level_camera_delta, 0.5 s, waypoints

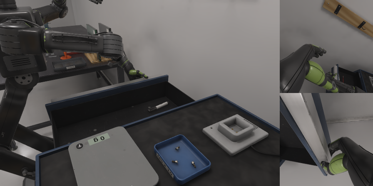R 26 431 874, 92 5 -39, -5 100 2, 5, tips 16 35 124, 24 55 123, 8 56 125, -10 42 56, -22 41 51. L -249 29 1054, 60 48 -63, -65 -17 -74, 96, tips 15 12 123, 21 -106 124, 4 -106 125, -13 -107 122, -28 -104 102. Camera 553, -1 51 86, 100 1 0

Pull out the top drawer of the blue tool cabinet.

R482502537502500502505t500496500i500504501m501503500r500499500l500500500 L500500501500500500500
